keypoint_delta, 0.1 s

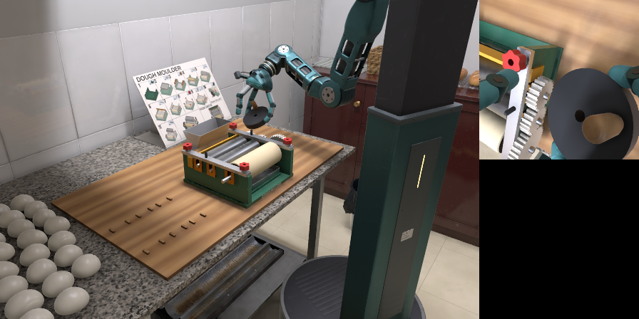R 33 479 1336, -30 91 -30, 75 41 52, 101, tips 0 -53 153, 53 31 152, -54 31 152. Base. Camera 644, -1 44 90, 100 1 0

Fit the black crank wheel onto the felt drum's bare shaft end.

R460461447556544522538487524t500500500i471483497m531482496 B500500500
